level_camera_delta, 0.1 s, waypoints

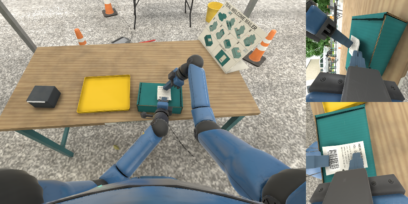R 74 669 526, -53 85 3, 5 0 100, 0. L 60 666 441, 15 42 89, -3 91 -42, 0. Base. Head 0 57. Camera 1562, 0 84 54, 100 0 0

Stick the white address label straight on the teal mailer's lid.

R499505500500500502501 L501499500499500501513 B500500500 E502499
